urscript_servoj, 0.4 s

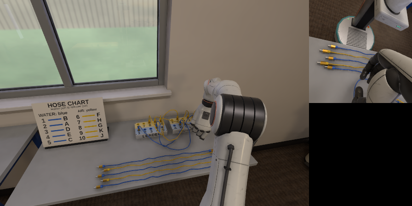R joints 26 29 83 -23 96 150, 593 -254 155, 41 -11 -90, -78 47 -42, 11, tips 24 44 155, 25 90 157, 9 62 105, -14 57 94, -30 55 85. Torso joints 469. Base. Camera 29 139 775, 82 -15 -56, -18 -98 0
servoj([0.4605, 0.5141, 1.4417, -0.3987, 1.6762, 2.6236])
rq_move(235)
set_thumb([0.024, 0.044, 0.155])
set_index([0.025, 0.090, 0.157])
set_middle([0.009, 0.062, 0.105])
set_ring([-0.014, 0.057, 0.094])
set_little([-0.030, 0.055, 0.085])
set_torso([0.469])
set_base([0.000, 0.000, 0.0000])

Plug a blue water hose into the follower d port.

servoj([0.3678, 0.6173, 1.3813, -0.7042, 1.8060, 2.6536])
rq_move(236)
set_index([0.025, 0.089, 0.157])
set_ring([-0.014, 0.058, 0.093])
set_base([0.000, 0.000, 0.0001])
